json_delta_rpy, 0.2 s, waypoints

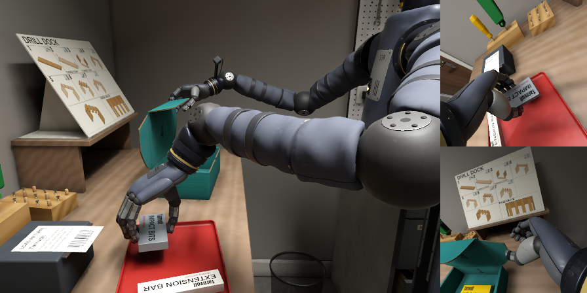R 688 -212 176, 21 80 -56, 98 -16 13, 31, tips 15 24 124, 21 70 125, 4 70 125, -12 70 122, -28 72 109. L 559 340 34, 0 0 -100, -92 -38 0, 45, tips 16 -18 124, 21 -78 125, 4 -79 125, -12 -78 121, -27 -75 109. Base. Camera 333 835 339, 19 -94 -27, -98 -20 0

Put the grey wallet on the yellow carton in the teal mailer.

{"right": {"position": {"x": 0.0, "y": -0.1, "z": -0.1}, "thumb": {"thumb_x": 0.1, "thumb_y": 0.1, "thumb_z": 0.0}, "index": {"index_x": 0.0, "index_y": 0.1, "index_z": 0.0}, "middle": {"middle_x": 0.0, "middle_y": 0.1, "middle_z": 0.0}, "ring": {"ring_x": 0.0, "ring_y": 0.1, "ring_z": 0.0}, "little": {"little_x": 0.0, "little_y": -0.2, "little_z": 0.0}}, "left": {"position": {"x": 2.9, "y": -28.6, "z": 16.6}, "rotation": {"roll": -0.1, "pitch": 0.0, "yaw": -7.5}, "grip": 0.32, "thumb": {"thumb_x": 0.6, "thumb_y": -12.5, "thumb_z": -2.2}, "index": {"index_x": 0.0, "index_y": 7.0, "index_z": -0.8}, "middle": {"middle_x": 0.1, "middle_y": 2.4, "middle_z": -0.7}, "ring": {"ring_x": 0.1, "ring_y": 1.2, "ring_z": 0.1}, "little": {"little_x": -0.1, "little_y": -0.1, "little_z": 0.0}}}
